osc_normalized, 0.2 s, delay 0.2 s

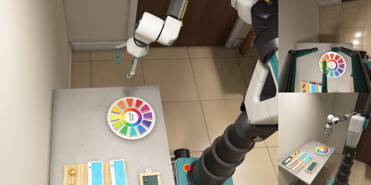R 440 -299 212, 20 -16 -97, -87 43 -25, 56, tips 0 -34 200, 30 17 199, -30 17 200. Base. Camera 510 485 1251, -9 -53 -84, -100 3 9

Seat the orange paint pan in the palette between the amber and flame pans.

done
